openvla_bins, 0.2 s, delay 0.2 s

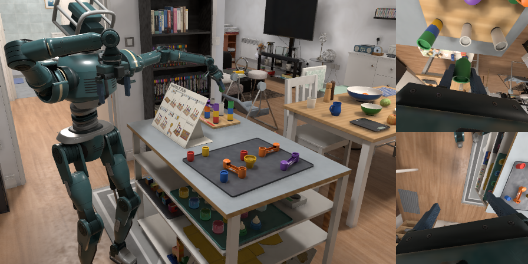R -305 -132 1244, -1 93 38, 60 -30 75, 110. L 158 -294 2233, 45 73 51, -38 -36 85, 35. Base. Camera 779, 1 -93 -38

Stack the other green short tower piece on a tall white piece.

128 128 128 128 128 128 255 128 138 132 128 128 128 55 128 128 128
